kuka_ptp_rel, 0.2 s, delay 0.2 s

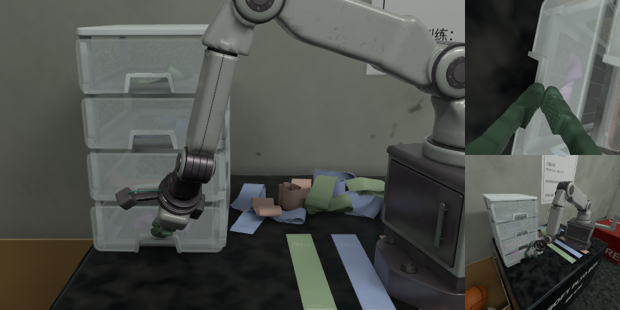R joints 7 65 100 -98 39 96, 454 -196 664, 19 -66 -73, -26 -75 61, 0. Camera 521 572 1027, -24 -93 -29, -97 25 0

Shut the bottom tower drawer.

PTP_REL {A1 -0.02, A2 -0.10, A3 0.13, A4 0.01, A5 0.02, A6 0.04}
GRIP(0.3)
